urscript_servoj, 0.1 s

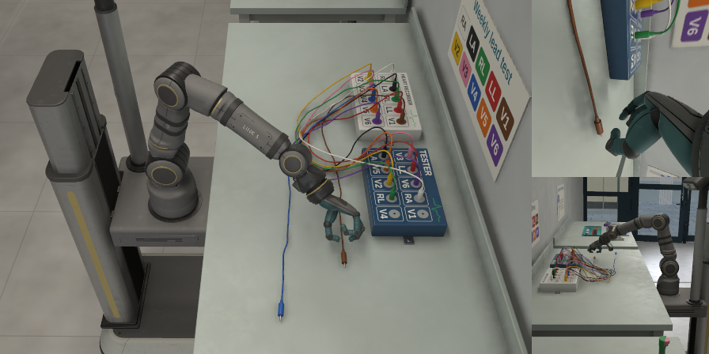R joints 3 7 -25 107 -28 16 -19, 492 -272 893, 2 -66 -75, 100 3 0, 10, tips 14 24 91, 14 55 92, 5 37 62. Torso joints 358. Base. Camera 331 -1053 1917, -1 69 -72, 100 1 -1
servoj([0.0459, 0.1180, -0.4443, 1.8756, -0.4836, 0.2768, -0.3366])
rq_move(224)
set_thumb([0.014, 0.024, 0.091])
set_index([0.014, 0.055, 0.092])
set_middle([0.005, 0.037, 0.062])
set_torso([0.358])
set_base([0.000, 0.000, 0.0000])

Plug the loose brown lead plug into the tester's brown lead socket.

servoj([0.0348, 0.1451, -0.4612, 1.8711, -0.5117, 0.2709, -0.2931])
rq_move(225)
set_base([0.000, 0.000, -0.0001])
